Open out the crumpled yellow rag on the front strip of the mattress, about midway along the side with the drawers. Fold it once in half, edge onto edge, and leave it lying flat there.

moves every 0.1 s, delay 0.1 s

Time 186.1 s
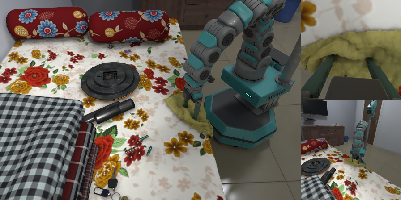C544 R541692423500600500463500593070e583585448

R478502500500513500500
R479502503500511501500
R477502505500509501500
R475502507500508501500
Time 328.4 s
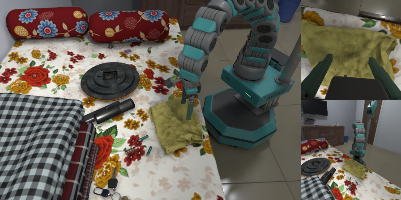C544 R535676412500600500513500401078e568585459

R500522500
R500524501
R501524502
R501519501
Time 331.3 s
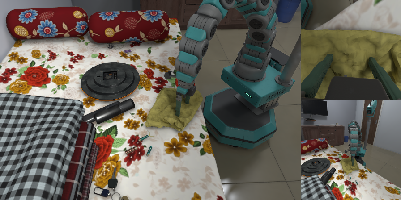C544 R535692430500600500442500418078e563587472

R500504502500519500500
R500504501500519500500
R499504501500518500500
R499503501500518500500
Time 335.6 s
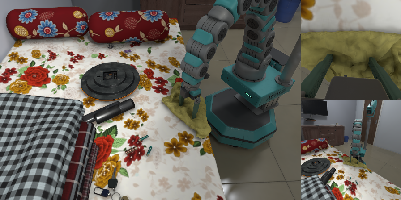C544 R540692427500600500450500586078e574582458

R511504500500517500500
R513504500500518499500
R514503500500517499500
R513504500500515499500
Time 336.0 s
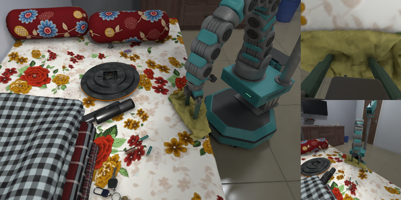C544 R544692427500600500474500596078e579581457

R511504501500512500500
R508504501500508500500
R505504501500505499500
hold
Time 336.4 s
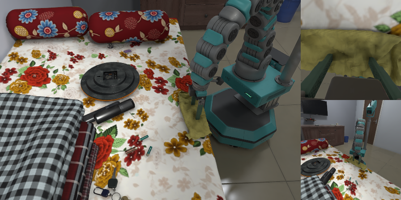C544 R549692426499600500491500600078e583581455

hold
hold
hold
hold
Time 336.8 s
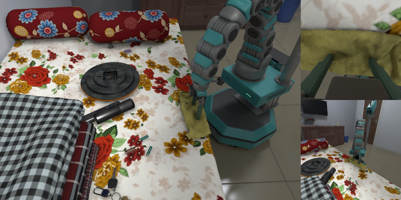C544 R549692426500600500493500600078e583581455

hold
hold
hold
hold
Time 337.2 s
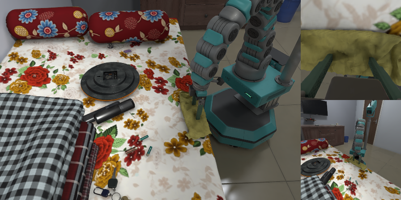C544 R549692426500600500493500600078e583581455

hold
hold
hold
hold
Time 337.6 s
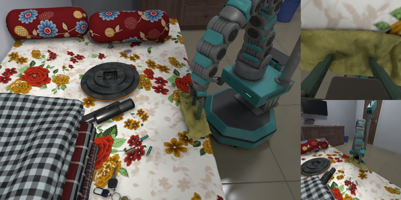C544 R549692426500600500493500600078e583581455

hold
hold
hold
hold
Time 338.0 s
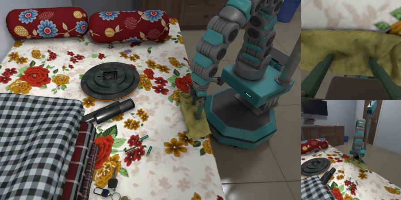C544 R549692426500600500493500600078e583581455

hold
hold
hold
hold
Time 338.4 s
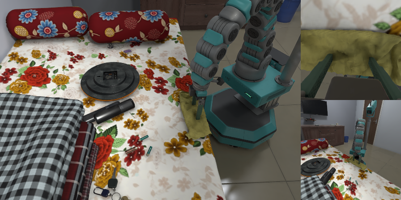C544 R549692426500600500493500600078e583581455

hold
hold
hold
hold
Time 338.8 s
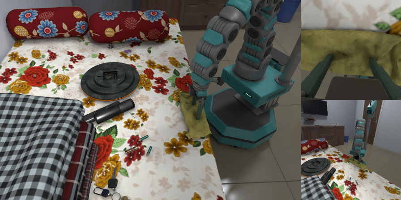C544 R549692426500600500493500600078e583581455

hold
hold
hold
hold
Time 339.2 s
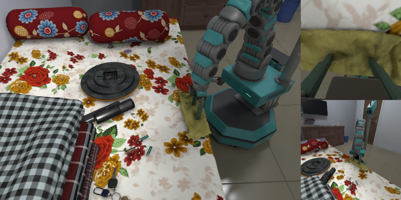C544 R549692426500600500493500600078e583581455

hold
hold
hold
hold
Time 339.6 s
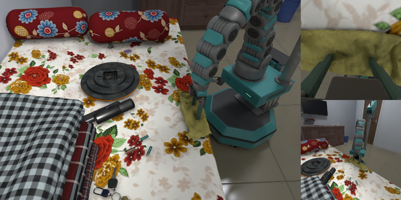C544 R549692426500600500493500600078e583581455

R498504501
R493504501
R485504501
R478504501500499500500
